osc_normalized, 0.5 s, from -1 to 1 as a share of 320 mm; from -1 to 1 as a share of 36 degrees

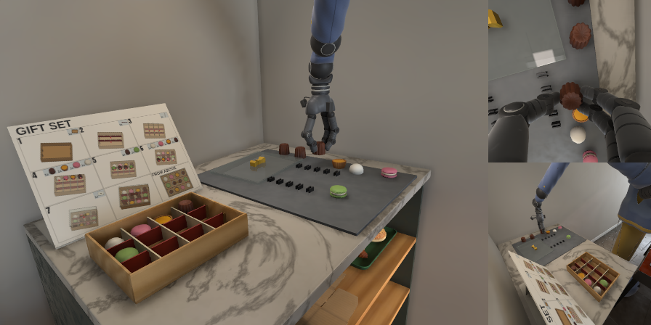R -150 -1063 942, 0 -1 -100, -94 -34 0, 29, tips 0 -26 176, 15 28 178, -15 24 177. Base. Camera 308 -107 1225, -18 -94 -30, -98 21 -6

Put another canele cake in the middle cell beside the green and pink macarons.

[0.068, 0.048, 0.069, 0.000, 0.000, 0.000, 0.81, 0.000, 0.000, 0.000, 0.000, 0.000, 0.000, 0.000, 0.000, 0.000, 0.000, 0.000, 0.001]
